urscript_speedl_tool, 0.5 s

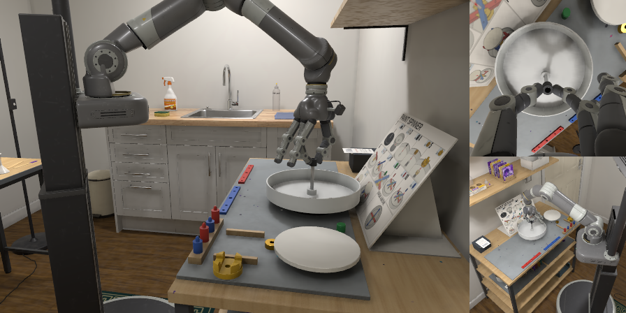R 223 260 983, -2 100 -9, -88 -6 -46, 15, tips 0 -20 175, 30 100 174, 0 18 178, -30 100 174. Base. Camera 416, 0 25 97, 100 2 0

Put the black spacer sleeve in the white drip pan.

speedl(in_tool([-0.001, -0.001, 0.015, 0.00, 0.00, 0.00]), a=5)
rq_move(255)
set_thumb([0.000, 0.000, 0.000])
set_index([0.000, 0.000, 0.000])
set_middle([0.000, 0.000, 0.000])
set_ring([0.000, 0.000, 0.000])
set_base([0.000, 0.000, 0.000])
